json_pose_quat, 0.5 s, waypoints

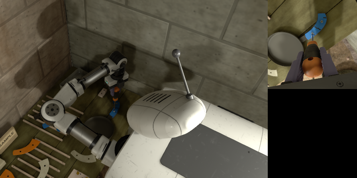R 509 -329 191, 1 0 -100, -40 -92 -1, 30. Base. Camera 84 434 1237, 26 -60 -76, -87 -49 9
{"arm": {"position": [0.509, -0.329, 0.191], "rotation": [0.003, -0.979, 0.205, -0.005], "gripper": 0.030}, "base": [0.000, 0.000, 0.000]}

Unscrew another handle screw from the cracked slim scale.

{"arm": {"position": [0.508, -0.330, 0.185], "rotation": [0.003, -0.989, 0.149, -0.005], "gripper": 0.021}}
